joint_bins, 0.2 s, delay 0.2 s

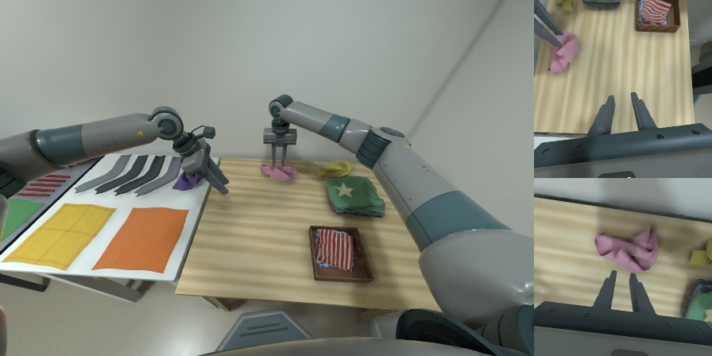R joints 77 20 -78 69 76 -93 59, 729 -128 116, 0 0 -100, -19 -98 0, 28. L joints 86 41 -88 110 -80 70 -22, 552 93 190, -7 -40 -91, -100 0 8, 36. Torso joints 734. Base. Camera 136 -8 659, 68 -8 -73, -11 -99 0

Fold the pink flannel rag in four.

124 126 128 123 124 132 140 57 123 134 131 128 133 125 114 72 128 128 128 128
